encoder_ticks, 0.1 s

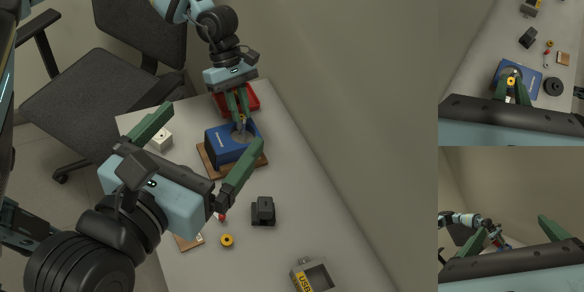R joints 72 36 -15 136 -111 64 12, 438 -102 496, 57 82 -7, 82 -56 12, 110. L joints 102 58 -98 100 -78 43 -30, 537 227 130, 26 -54 -80, -90 -44 0, 16. Torso joints 461. Base. Camera 417 -403 884, 7 58 -81, 100 -6 4
2866,2455,1873,3591,784,2779,2184,110,3212,2711,934,3187,1156,2542,1702,16,461,0,0,2048

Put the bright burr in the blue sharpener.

2866,2455,1874,3591,784,2779,2184,110,3209,2710,933,3186,1154,2538,1701,1,461,0,0,2048
